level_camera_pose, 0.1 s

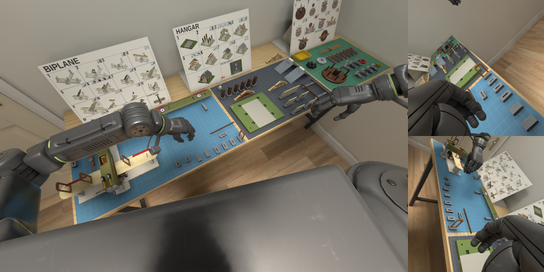R 384 379 275, 0 100 0, -95 1 30, 50, tips 13 8 104, 20 70 105, 5 70 105, -8 34 55, -18 33 50. L -68 485 247, 5 100 2, -91 5 -42, 14, tips 12 -26 105, 20 -53 105, 5 -52 105, -9 -34 55, -18 -33 50. Base. Head -12 62. Camera 1424, 0 88 47, 100 0 0
R596595319500600500405501530050t500500500i500500500m500500500r500500500l500500500 L483621312505600502409505458014t500500500i500500500m500500500r500500500l500500500 B500500500 E500500

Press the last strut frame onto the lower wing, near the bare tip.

Rr500500499 L503623317503600502410504456014i500501500l501500499
